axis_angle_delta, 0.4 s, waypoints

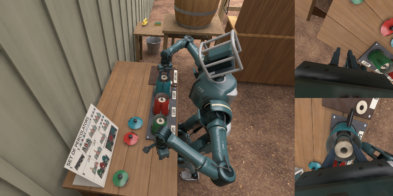R 346 -257 200, -1 0 -100, -89 -45 0, 55. L 331 429 223, 1 0 -100, 36 -93 0, 24. Base. Camera 347 860 1103, 8 -69 -72, -99 -12 0

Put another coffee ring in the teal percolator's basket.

right position: 0.0 0.0 -2.0; rotation: 0.15 -0.99 0.02 0.1; gripper: 5.0
left gripper: 2.4
base: 0.0 0.0 0.0
